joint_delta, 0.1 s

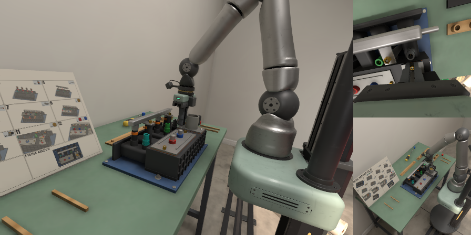R joints 27 11 27 137 -9 33 14, 370 -11 106, 0 0 -100, -12 -99 0, 9. Torso joints 544. Base. Camera 135 655 311, 35 -90 -26, -91 -39 12

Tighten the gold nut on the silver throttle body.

R458496452500519498714515
